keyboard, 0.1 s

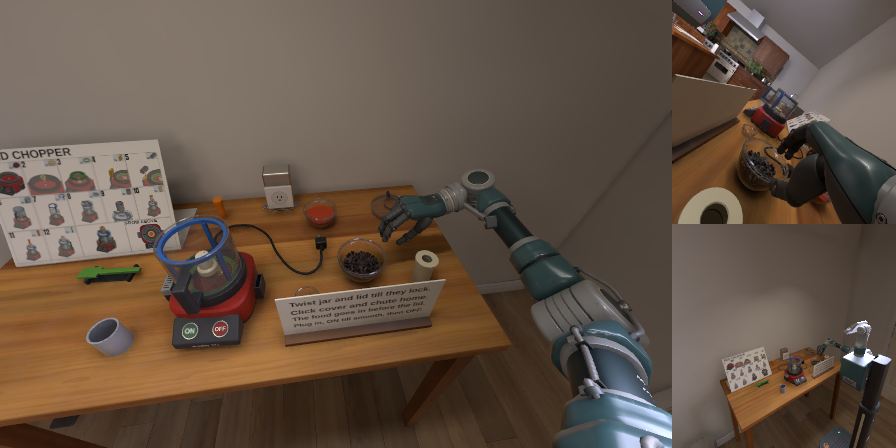R 137 449 449, -55 83 -12, -81 -56 -18, 36, tips 15 21 124, 24 72 126, 6 72 125, -10 40 66, -21 39 60. Base. Camera 558, 0 67 74, 100 0 0

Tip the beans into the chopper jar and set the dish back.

> f1
